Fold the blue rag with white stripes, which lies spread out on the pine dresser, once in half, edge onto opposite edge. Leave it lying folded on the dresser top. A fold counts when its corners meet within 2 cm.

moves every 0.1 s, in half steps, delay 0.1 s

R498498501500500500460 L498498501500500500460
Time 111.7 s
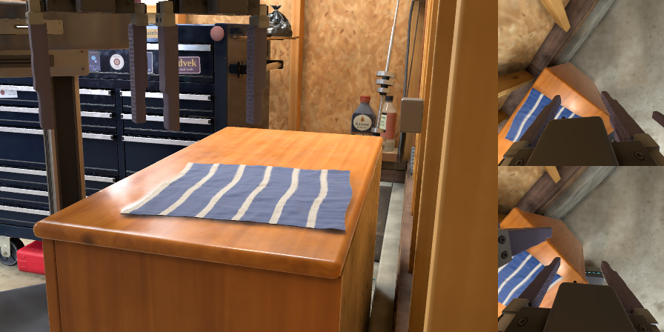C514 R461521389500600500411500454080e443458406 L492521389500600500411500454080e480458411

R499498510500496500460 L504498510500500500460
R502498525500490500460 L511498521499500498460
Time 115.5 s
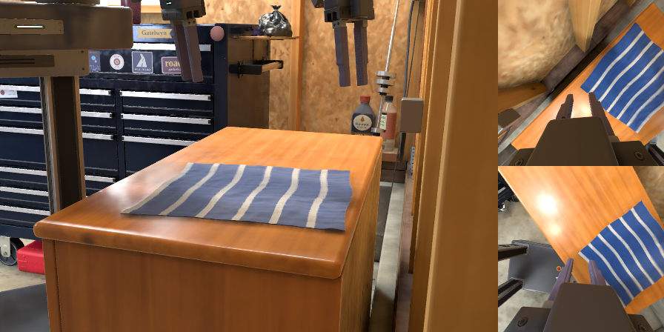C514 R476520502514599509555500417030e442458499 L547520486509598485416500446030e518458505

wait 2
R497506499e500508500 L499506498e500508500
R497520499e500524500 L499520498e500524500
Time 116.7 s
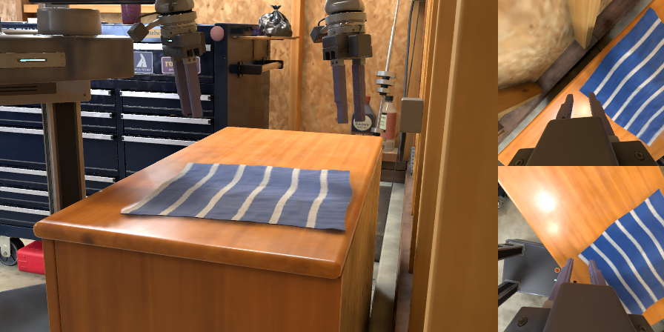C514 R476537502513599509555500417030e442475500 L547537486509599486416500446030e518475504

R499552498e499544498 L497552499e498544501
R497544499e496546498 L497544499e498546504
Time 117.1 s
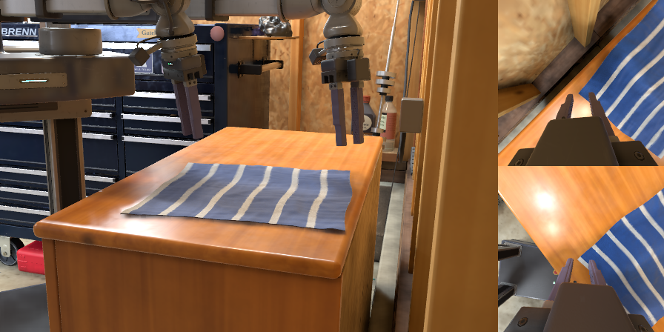C514 R476547502514599509555500417030e442485500 L547547486509599486416500446030e518485505

hold
R501496497 L496496498
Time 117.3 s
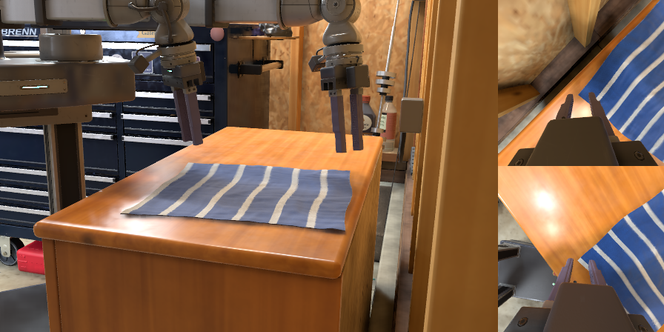C514 R476549502514599509555500417030e442487499 L547549486509598485416500446030e518487505

R501498494 L494498494
R503498493500502500500 L495498492
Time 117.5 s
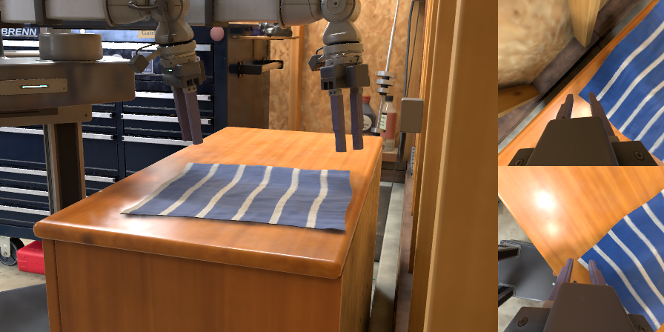C514 R476548502514599509555500417030e442487499 L547548486509598485416500446030e518487505

R501498494 L496498493
R501498497
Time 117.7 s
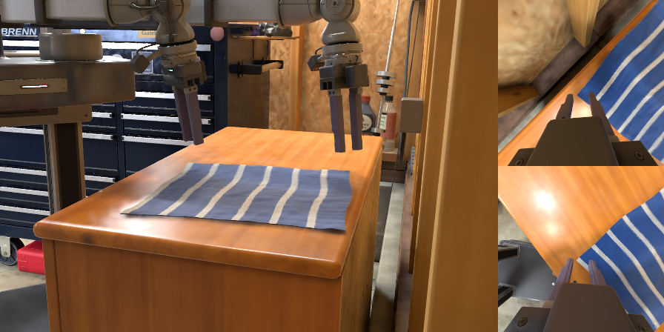C514 R476548501514599509555500416030e443487499 L546549485509598485416500446030e517487504

hold
hold
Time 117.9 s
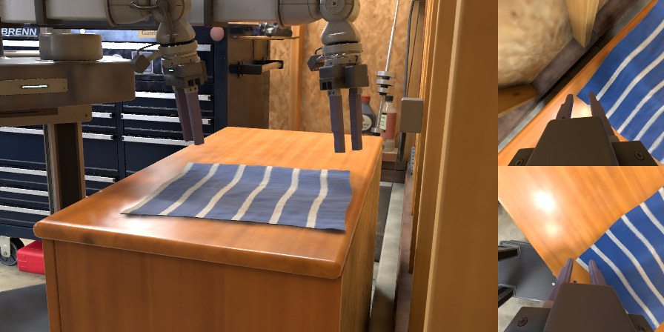C514 R477548501514599509554500416030e443487499 L546549485509598485416500446030e517487504

hold
R499508498e499510498 L497508499e500510500
R499524498e499528498 L497524499e500528500
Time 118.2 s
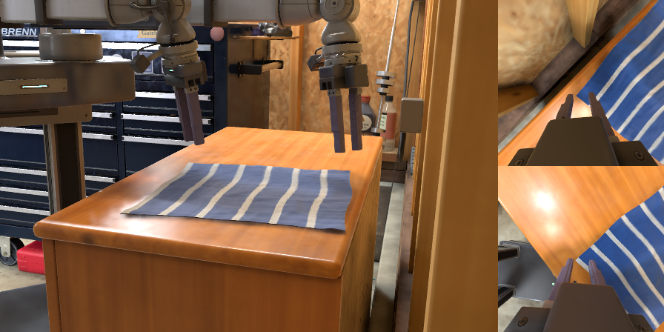C514 R477549501514599509554500416030e443487499 L546549485509598485416500446030e517487504

R499540498e500540500 L499540498e502540499
R497546499e500544500 L499546498e502544499
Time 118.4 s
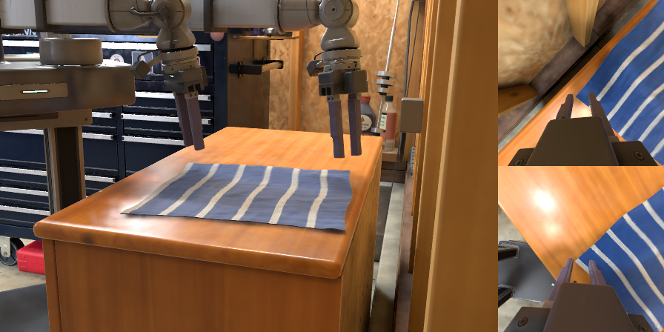C514 R477552501514599509554500416030e443489499 L546552485509598485416500446030e517489504

R497544499e498546501 L499544498e500546500
R498532501e498534501 L497532499e500534500
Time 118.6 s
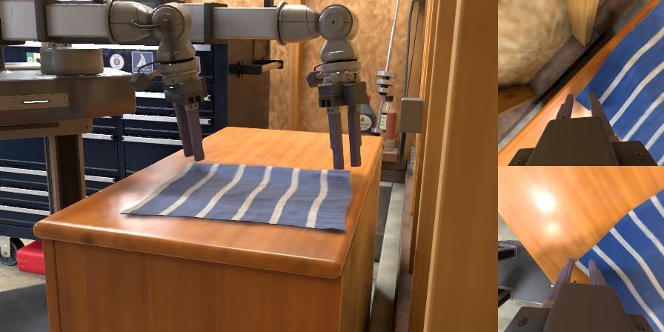C514 R477557501514599509554500416030e443494499 L546557485509599485416500446030e517494504

R500514500
R503502498 L502502496
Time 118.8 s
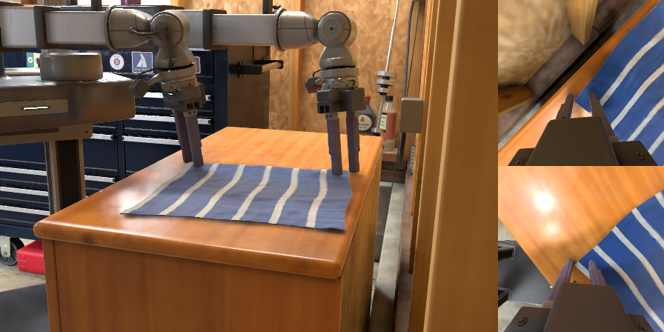C514 R476559501515599509554499416030e443497499 L545559485509598485416500446030e517497504

hold
R502500499
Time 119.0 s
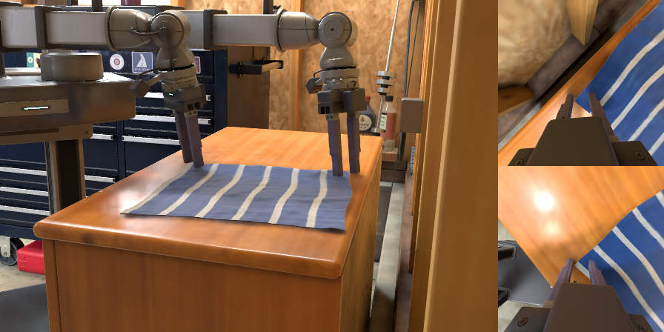C514 R476559501515599509554499416030e443497499 L546559485509598485416500446030e517497504

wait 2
R502500496503500501470 L501500497500500500490
R504500495 L498500497500500500490
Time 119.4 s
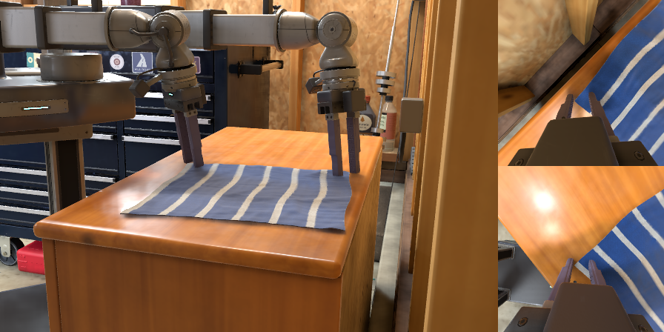C514 R476559501515599508554499416030e442497499 L546559485509598485416500446030e517497504

R508500490 L496500493500500500490
R510500486 L493500493500500500490
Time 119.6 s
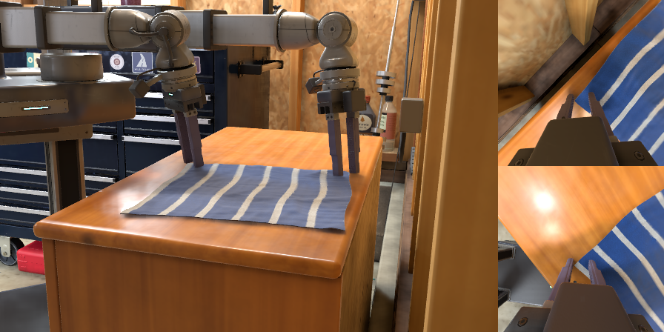C514 R476559501515599509554499416029e443497499 L545559485509598485416500446024e517497504

R510500489 L492500491500500500490
R509500492504500502500 L493500493502498499493
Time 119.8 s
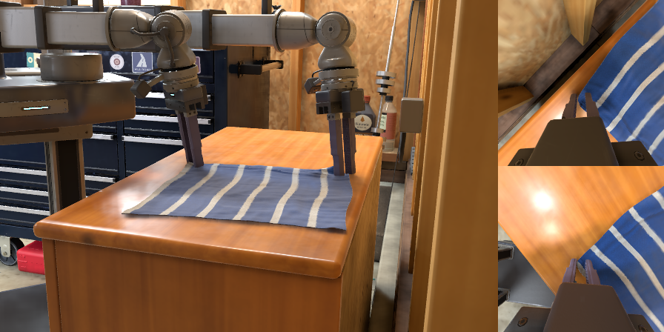C514 R478559499515599508554499416012e444497497 L544559484509598485416499446014e516497503

L496500493502498499495
R504500500
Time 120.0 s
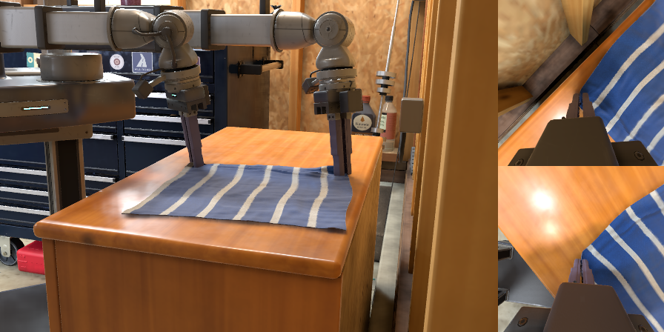C514 R478559498515599509554499416002e445497496 L543559483509599485416500445004e515497503

hold
R504500500502500499500 L502500499498500501500
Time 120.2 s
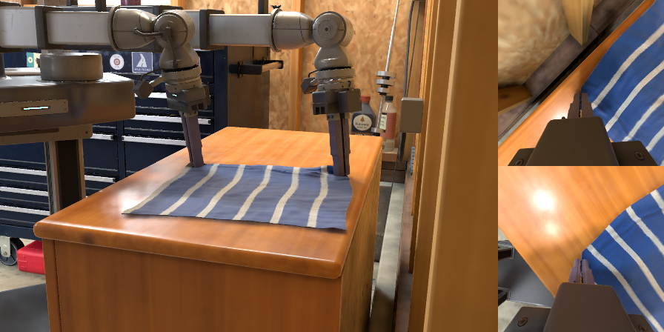C514 R478559498514599509554500416002e445497496 L543559483509599486416500445002e515497502

R504498500497500492500 L502500499496502509500
R503496498491502486500 L502500499495502518500
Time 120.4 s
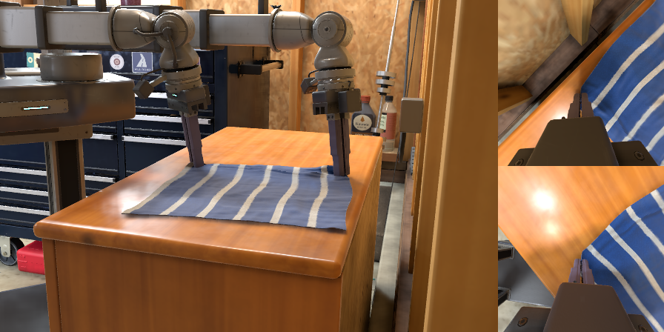C514 R478559498514599509554500416002e445497496 L543559483509598485416499445002e515497502

R503494498485504481500 L502498496493500526500
R502490496482506479500 L501492494490500533500
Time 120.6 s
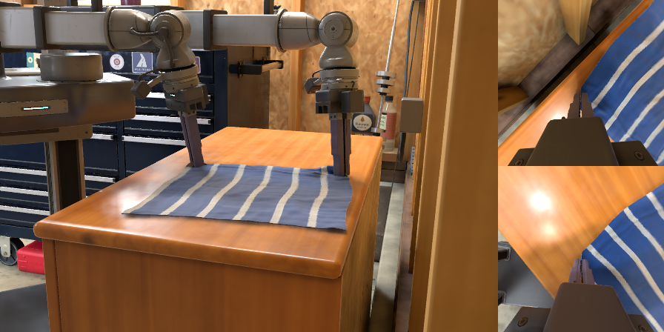C514 R479559498519598506554495416002e442497498 L543559483503599483416493446002e519497503

R500486493481506477500 L499486491489500535500
R498480489481508477500 L500480488489498535500
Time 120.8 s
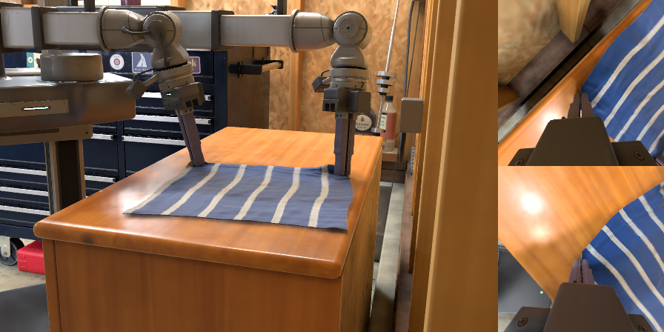C514 R479558498526597499551486415002e438498501 L543559483492598480418482446002e525498505

R495476489483510477500 L495474489491496534500
R496472486485510476500 L494470487491494534500
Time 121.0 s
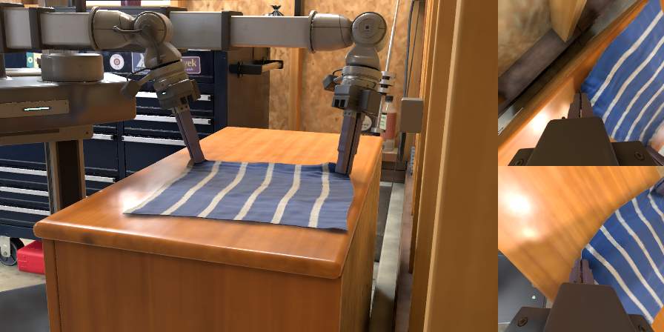C514 R479556497534594492547476415002e433498504 L543557481479595476421469447002e533498505

R496470483485512476500 L495466484492494536500
R495470482488512477500 L496464483494494535500
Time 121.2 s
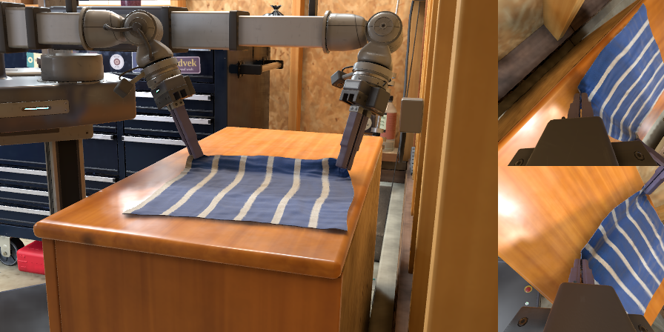C514 R479555496539591487543469415002e428497507 L543555480471592474425461446002e539497506

R495474484490510480500 L496470486496494527500
R497480488493508485500 L495476489497494518500
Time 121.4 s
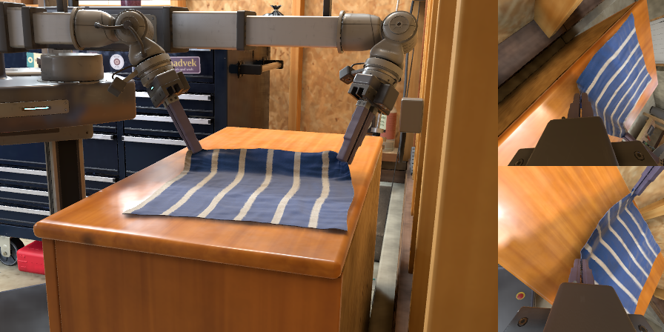C514 R478551494548585479535460415002e423497508 L543551478457585470434448446002e545497505

R498488494 L496486493499498510500
R498494497 L498492497500500504500
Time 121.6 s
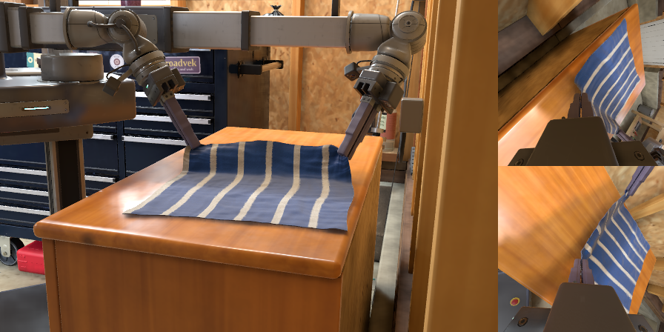C514 R478549492552582475530456416002e421497509 L542549477452582468439443445002e548497505

hold
hold
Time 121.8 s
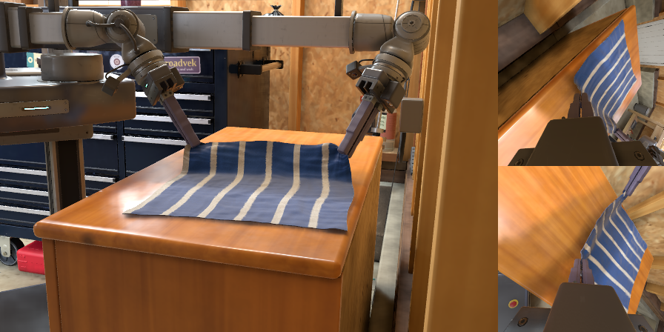C514 R478549492552581475529455416002e420497509 L542548477450581468441441445002e549497505

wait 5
R496494490500506496500 L496494490499494503500
R493490478502514492500 L493490478500486507500
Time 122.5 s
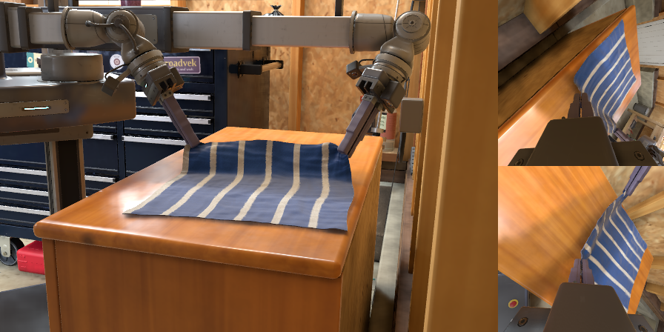C514 R478549492552581475529455416002e420497509 L542548477450581468441441445002e549497505

R489486464504522488500 L489484464500478512500
R486484452505528485500 L487482454501472513500
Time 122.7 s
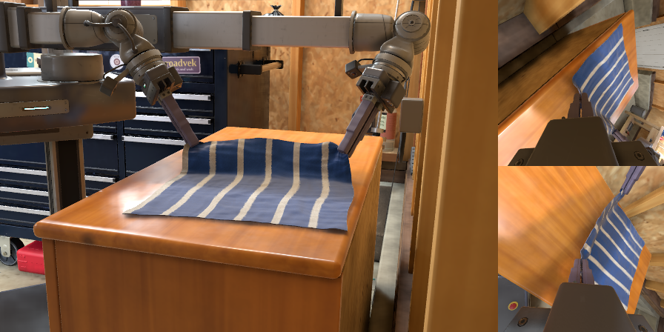C514 R477548490553580473524455414002e419497509 L542547475450579465445440442002e549497505

R485484443506532484500 L487484446501466513500
R484486441509534485500 L486486445503464512500
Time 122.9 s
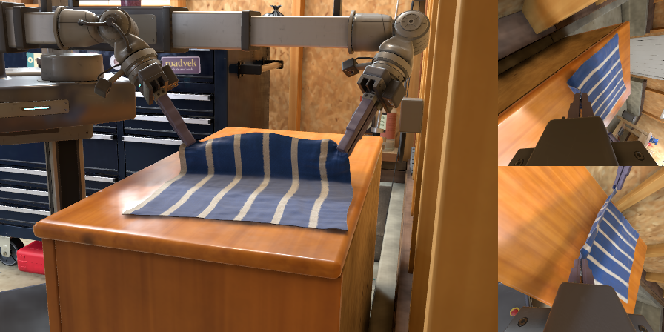C514 R476546485554578469513455411002e417497507 L540546470450577461454438437002e548497503

R484490437510536486500 L485490443505464511500
R482496438512534490500 L484496441508464509500
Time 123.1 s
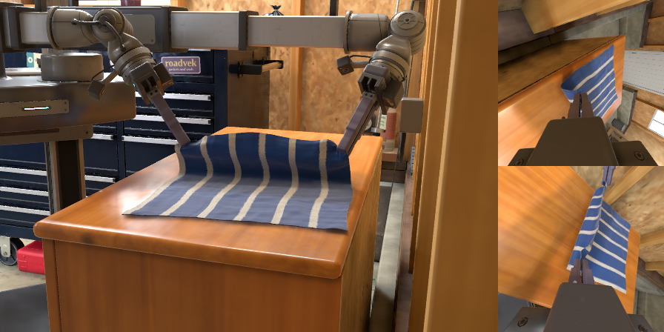C514 R475545479555576465500458409002e415497504 L539545465452575455465437431002e546497501

R482502438515534493500 L484500441510464508500
R483506440517536494500 L485504443512462507500
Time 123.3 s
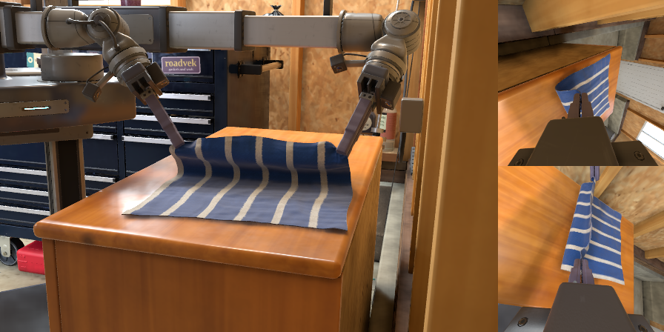C514 R473545472553575461487463408002e415497500 L538545458455575451477438425002e542497498

R484508441518536495500 L485506443512464504500
R484512441518534498500 L486510445514464503500
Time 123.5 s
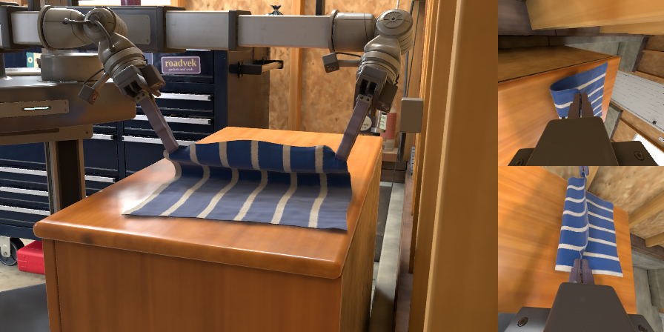C514 R471546466550577460474469409002e415497496 L536545452460576449489441420002e538497494

R484514441519534500500 L487512446514464503500
R483516444519534500500 L487514446515464502500
